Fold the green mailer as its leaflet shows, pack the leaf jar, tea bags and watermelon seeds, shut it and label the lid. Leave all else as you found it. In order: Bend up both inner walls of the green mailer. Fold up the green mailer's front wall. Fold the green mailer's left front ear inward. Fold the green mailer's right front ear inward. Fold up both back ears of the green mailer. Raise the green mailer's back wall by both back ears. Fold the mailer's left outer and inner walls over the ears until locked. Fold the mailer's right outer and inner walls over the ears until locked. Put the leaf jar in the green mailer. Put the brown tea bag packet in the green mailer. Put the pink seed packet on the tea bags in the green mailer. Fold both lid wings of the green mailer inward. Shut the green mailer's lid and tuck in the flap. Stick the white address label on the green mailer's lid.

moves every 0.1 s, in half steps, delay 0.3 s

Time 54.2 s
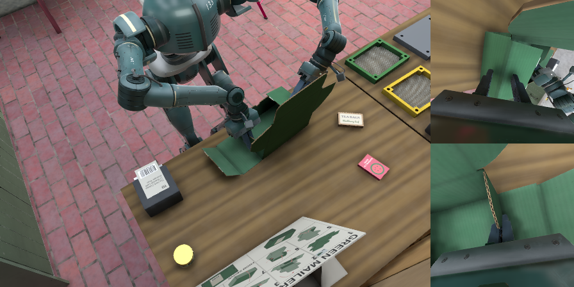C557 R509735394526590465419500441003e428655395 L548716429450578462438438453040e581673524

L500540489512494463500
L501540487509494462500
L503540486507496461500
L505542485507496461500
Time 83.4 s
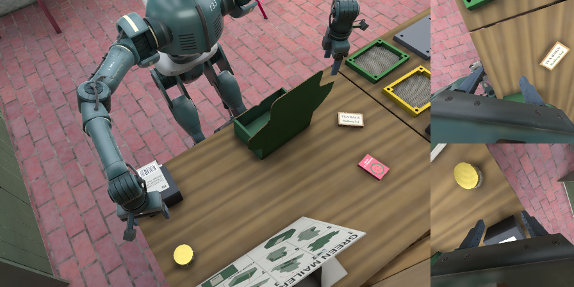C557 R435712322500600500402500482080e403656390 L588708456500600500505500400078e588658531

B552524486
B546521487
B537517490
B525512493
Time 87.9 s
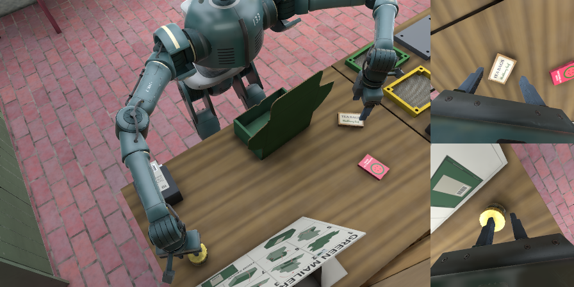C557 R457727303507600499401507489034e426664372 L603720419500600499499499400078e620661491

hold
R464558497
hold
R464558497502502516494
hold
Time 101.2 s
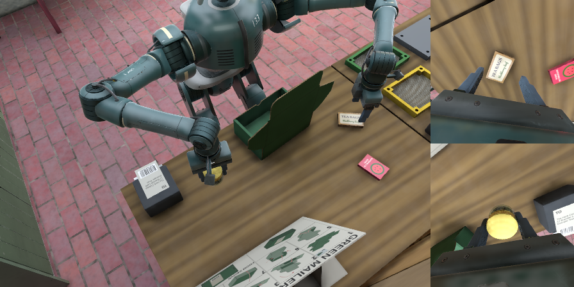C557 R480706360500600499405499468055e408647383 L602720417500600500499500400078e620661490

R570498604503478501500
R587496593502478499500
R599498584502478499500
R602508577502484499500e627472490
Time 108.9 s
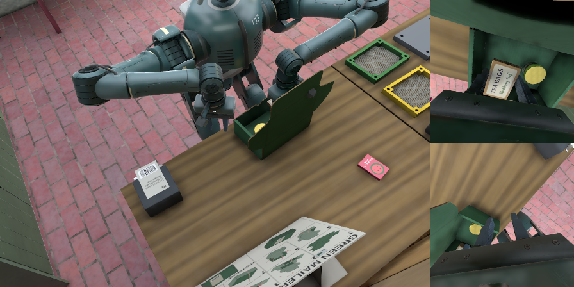C557 R483698391500600500401500515037e407638388 L537722420500600500419501441057e602655455

L500528500
L500518500500500500514
L499510498
hold
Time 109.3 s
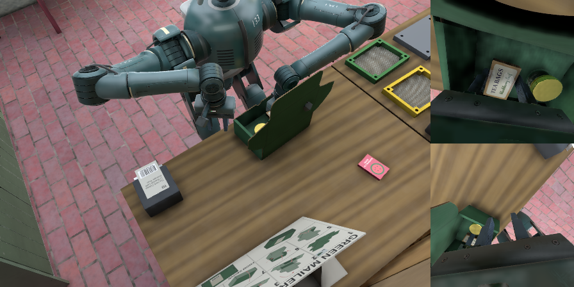C557 R483698391500600500401500515037e407638388 L537734420500600500420500441057e601660453

hold
hold
hold
L501458502
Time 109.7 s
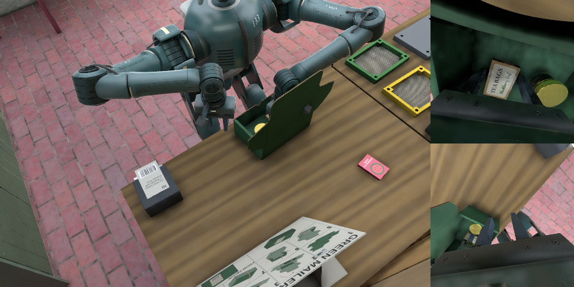C557 R483698391500600500401500516037e407638388 L537735419500600500420500441071e601661453

L501414502
L503382501
L509378507e506436532
L536400531e527450558
L565430557500500500506e548474587
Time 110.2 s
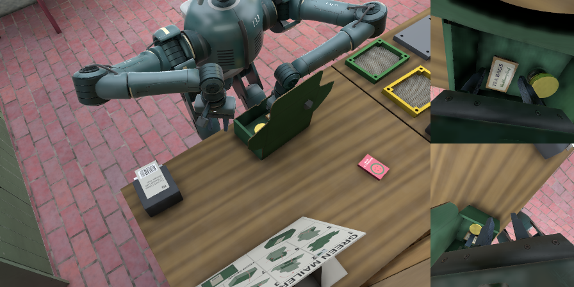C557 R483698391500600500401500516037e407638388 L537724420500600500419500441071e602653456

L590466577e566500616
L599492584502498499500e565520629
L602504587502496499500e556536641
L607506579e541542647
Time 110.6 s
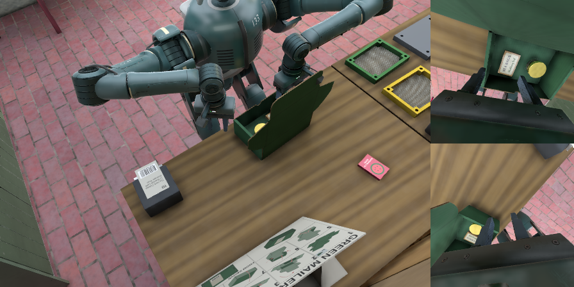C557 R483698391500600500401500516037e407638388 L547704428500600499420499441077e611647474

L616506550502498499500e524542630
L624504517502496499500
L630504480
L624506450
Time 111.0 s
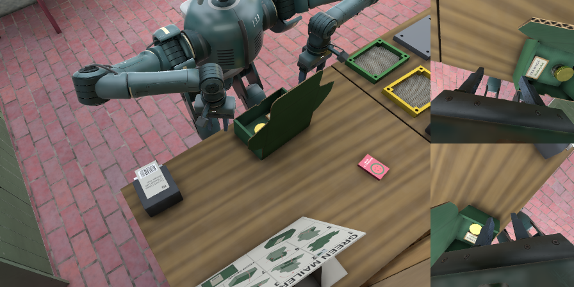C557 R483698391500600500401500515037e407638388 L569705445500600499421499439077e620655503

L609510422502498499500
L593514402499496498500e500490438
L581516392499496498500
L572516385
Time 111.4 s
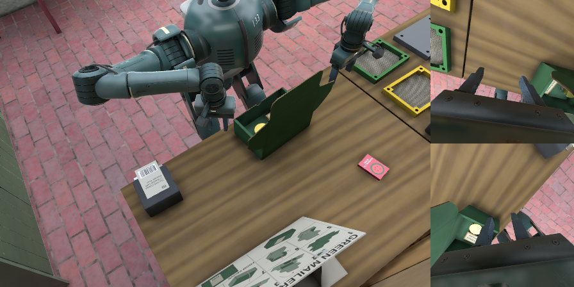C557 R483698391500600500401500516037e407638388 L595705440499600500422499438077e621660508

L552524377499498498500
L530530371499496496500
L505536367
L486538368499496498500
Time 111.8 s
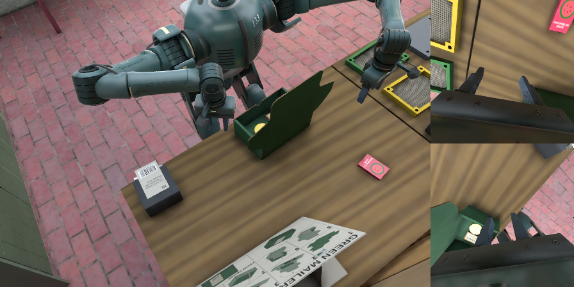C557 R483698391500600500401500516037e407638388 L611708417499600500423499436077e619658488

L478538376
L476538383
L479532405497498497500
L485524433
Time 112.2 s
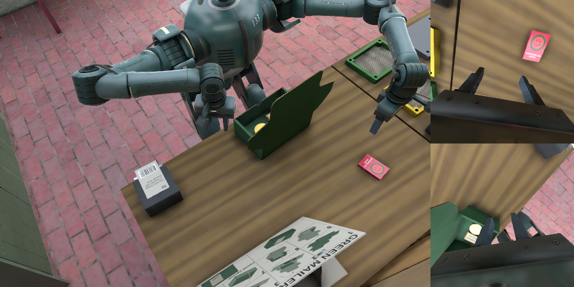C557 R483698391500600500401500515037e408638388 L611715390499600501425500434077e608661461

L492514456
L494510472
L496506484
hold
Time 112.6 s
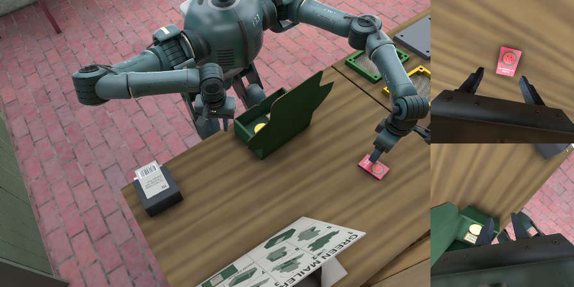C557 R483698391500600500401500515037e408638388 L607720372500600500426500433077e594666446

hold
L498526501500502500496
L496550501500504500500
L496564501500504500496
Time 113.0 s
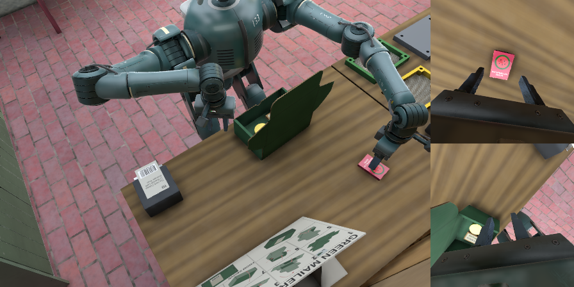C557 R483698391500600500401500515037e407638388 L607721370500600500426500433077e592666443

L498558501500502500500
L498544501500500500496
L500528500500500500500
L500512500500500500496
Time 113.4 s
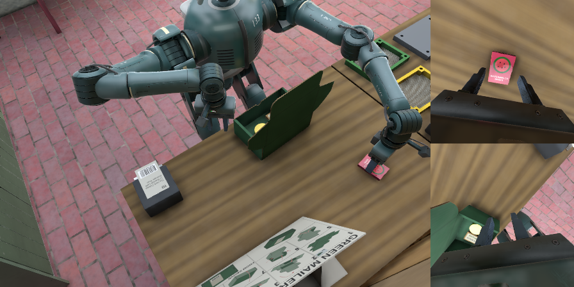C557 R483698391500600500401500516037e407638388 L606731370500600500424500435069e592672444

hold
L500500500
L500500500500500500496
hold
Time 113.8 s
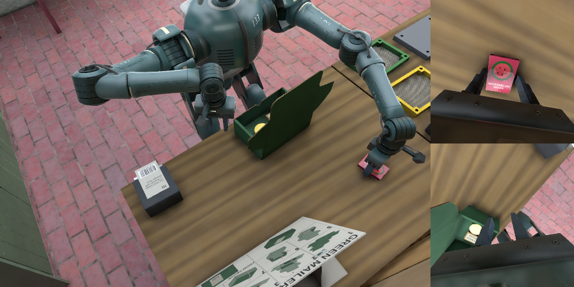C557 R483698391500600500401500516037e407638388 L606736370500600500424500435061e592674443

L500500500500500500496
hold
L500500500500500500496
hold
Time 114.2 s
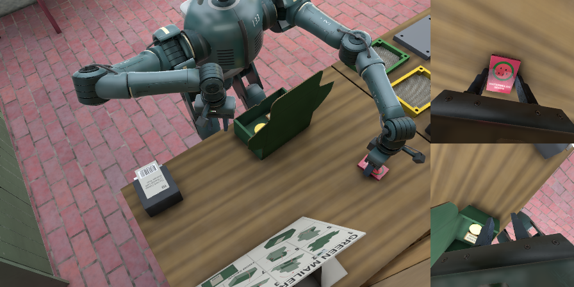C557 R483698391500600500401500516037e407638388 L606736370500600500424500435055e592674443

L500500500500500500496
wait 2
L500462500
L500420500
L501388502
L501384508
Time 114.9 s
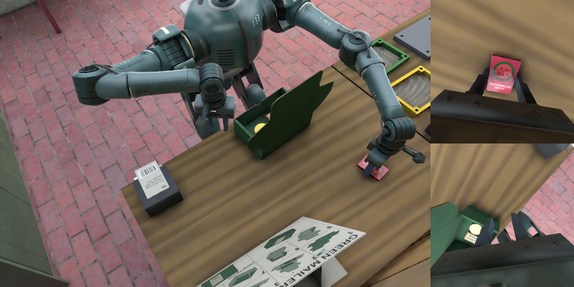C557 R483698391500600500401500515037e407638388 L606734370500600500424500435054e592673444

L510402537502502499500
L516430571e567452573
L524466602501502502500e588466606
L526496618501502502500
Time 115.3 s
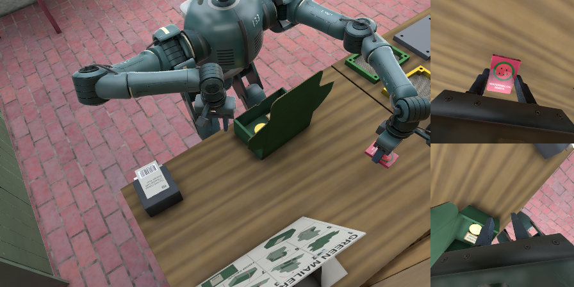C557 R482698391500600500401500516037e407638388 L607711373501600500424500435054e595661447

L526510623
L520512625501502502500
L502508623
L481502623503502501500
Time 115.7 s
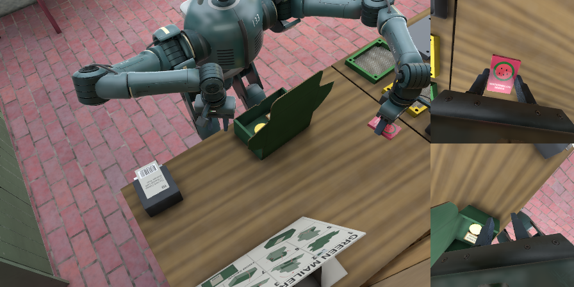C557 R483698391500600500401500515037e407638388 L612707396501600499423500436054e613657471

L458496619
L440490611503502501500
L429490604e504500582
L420490599501502502500
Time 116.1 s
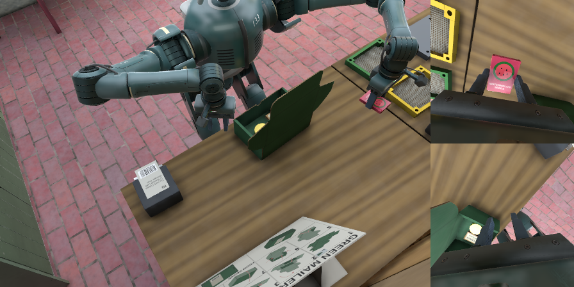C557 R483698391500600500401500516037e407638388 L608707422500600499422500437054e620659496

L407494581501504502500
L392498565
L384500538503502501500
L379500514503502501500e496468433
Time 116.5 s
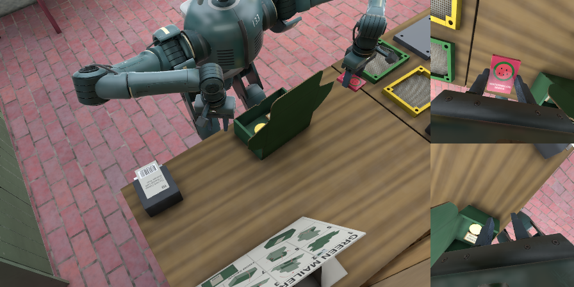C557 R483698391500600500401500516037e407638388 L591705442500600499421499439054e621659511

L383498479e487456394
L386498449501502502500e473452367
L394498429e456458358
L398498423e443468363
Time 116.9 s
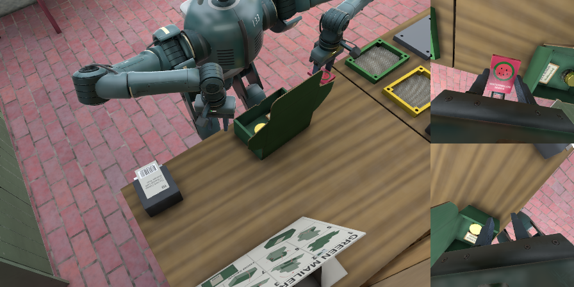C557 R483698391500600500401500516037e408638388 L567705445501600500420501440054e619653498

L399508421e434478371
L404524423
L431560443
L460596468
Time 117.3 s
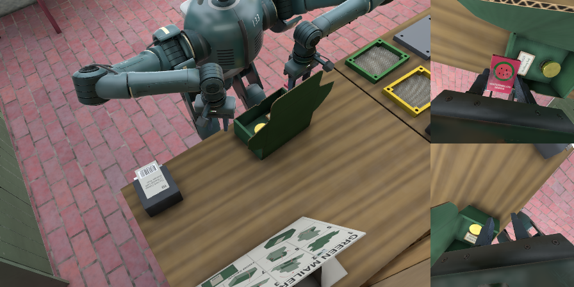C557 R483698391500600500401500516037e408638388 L546705429501600500420501441054e609646470

L482596487
L492578497
L498556501
L500542500
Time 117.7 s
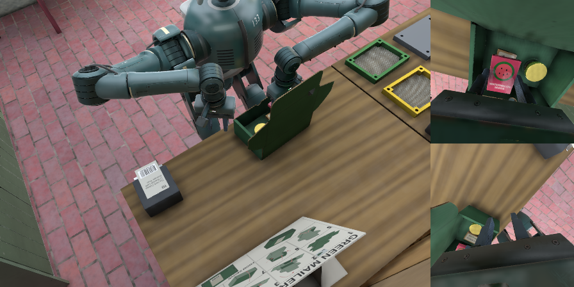C557 R483698391500600500401500515037e407638388 L536721421500600500420500440054e601653456

L500530500
L500520500500500500516
L498510501
hold
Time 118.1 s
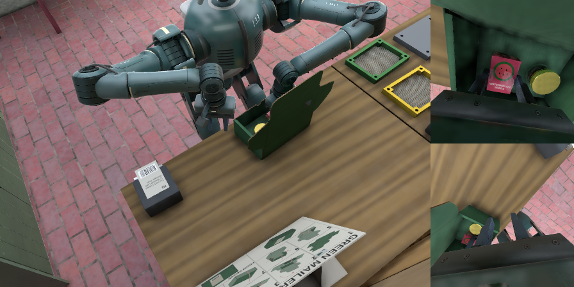C557 R483698391500600500401500515037e407638388 L536730421500600500420500441054e601658454

hold
hold
hold
L502464499e498472507
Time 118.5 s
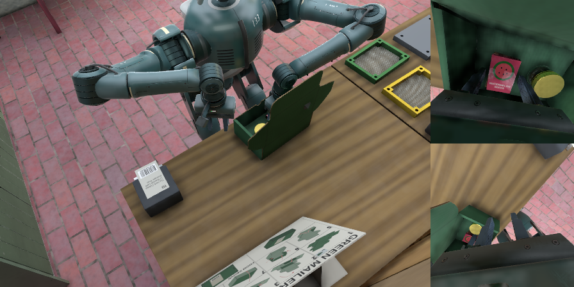C557 R483698391500600500401500516037e407638388 L536732421500600500420500441070e601659453

L502428499
L500412500
L500414500
L499414498
L500418500
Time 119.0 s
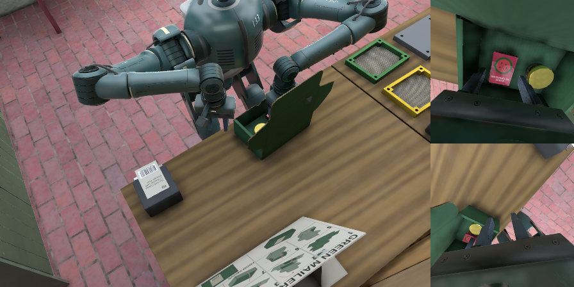C557 R483698391500600500401500516037e407638388 L536720421500600499420500441070e601652456

L500450500
L500484500
hold
hold
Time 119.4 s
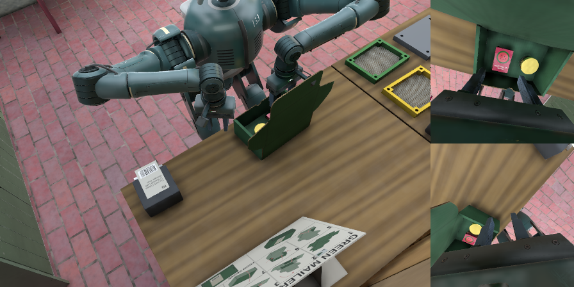C557 R483698391500600500401500516037e407638388 L536704421500600499420499441070e601645459

hold
hold
hold
L499502498
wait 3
B496498500
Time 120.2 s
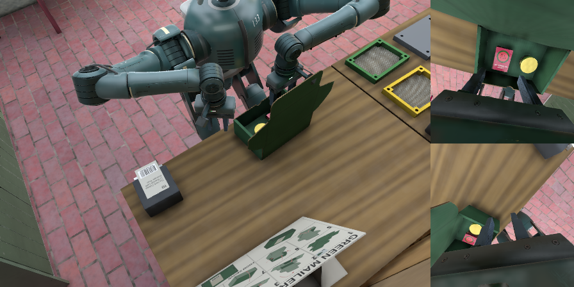C557 R483698391500600500401500515037e407638388 L536704421500600500420500441070e601645459

B487495500
B475490501
B462485501
B452481501
B446478501
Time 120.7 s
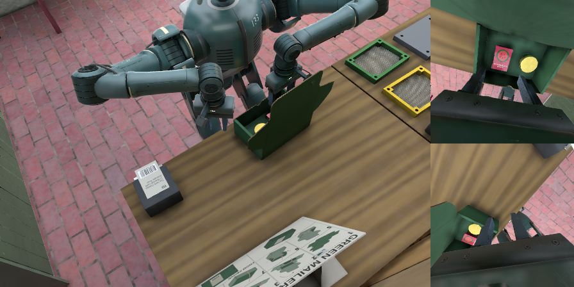C557 R480698393500600500401500515037e403638391 L533704423500600500420500441070e596645462

B443476501
B443477501
B446479501
B455482501
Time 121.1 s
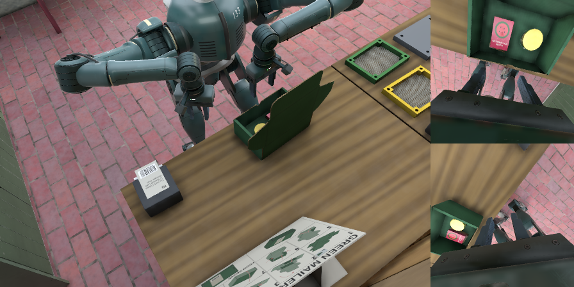C557 R462698407500600500401500515037e385638406 L515704437500600500420500440070e578645477

B465485501
B477490501
B490496500
hold
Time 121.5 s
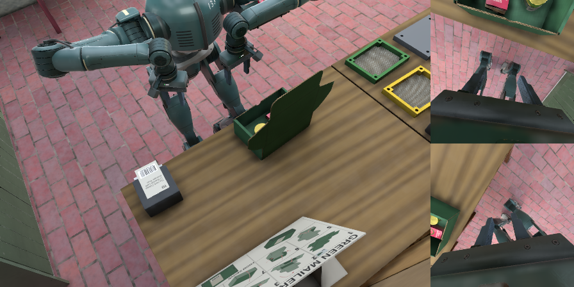C557 R444698421500600500401500515037e368638419 L497704452500600499420500440070e560645491

hold
hold
hold
hold
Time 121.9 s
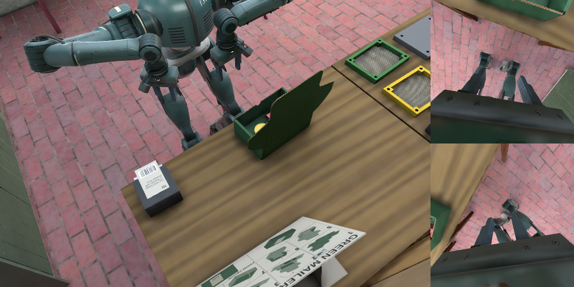C557 R441698424500600500401500515037e366638420 L494704454500600500420500440070e558645492

hold
R524498478509512495500 L539494496501476508500
R548496458517524489500 L578488491502452516500
R568494442521528488500 L609486488503444520500
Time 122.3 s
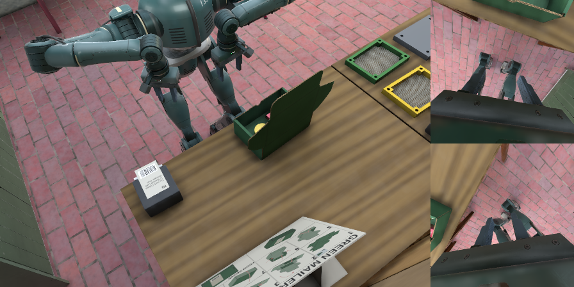C557 R441698423500600500401500515037e366638420 L494704454500600500420500440070e558645492

R574492435521528488500e551498476 L619484487503444520468
R575494433521528488500e555498477 L621482486503444520500
R575494433521528488500e557504476 L624482487503444520500
R576494430520528486500e559510475 L625482486505442518500
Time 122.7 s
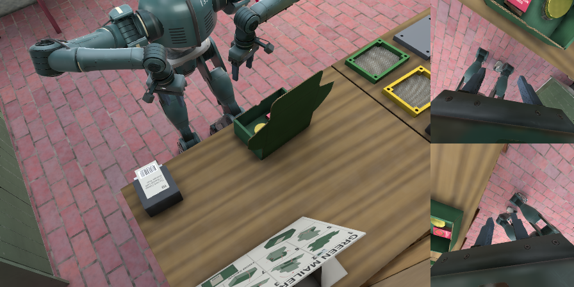C557 R451697414508599512405504531037e374639416 L511701453488599499444493417070e571651510

R577494432520528486500 L624482487505442518500
R575494433518528487500 L623482485503444518500
R574494431519528488500 L625482484503444520500e507508534
R576492430521530488500 L623482481503444520500
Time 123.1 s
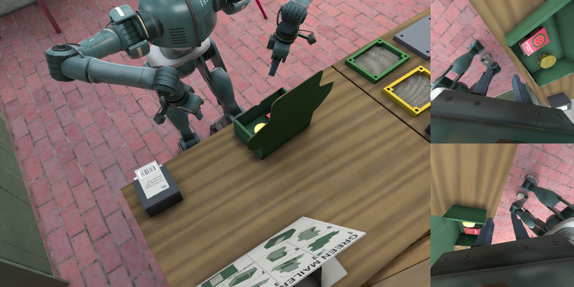C557 R467696399520595524414506551037e387641411 L538698450475597494485490402038e576655525

R575494433520530486500 L618482474503444518500
R574494431520530486500 L604478447503442518500
R573494433519526488500 L581476422502446516500
R561496442514520491500 L550480417502462512500
